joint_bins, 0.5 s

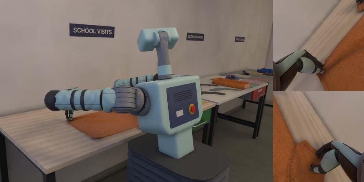R joints 90 46 -82 64 94 -47 31, 710 -156 813, 0 1 -100, 92 40 0, 32, tips 13 17 104, 18 62 105, 4 61 105. L joints 82 56 -72 93 71 -72 84, 640 173 823, 0 0 -100, -100 3 0, 0, tips 12 -33 106, 18 -43 106, 4 -43 106. Torso joints 163. Base. Camera -557 851 1336, 67 -70 -24, -71 -70 5

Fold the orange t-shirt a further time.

128 133 127 136 124 129 134 49 128 132 128 128 122 128 128 123 128 128 128 128 128 128 128 128 0 128 128 128 128 128 128 128 128 128 128 128 128 128
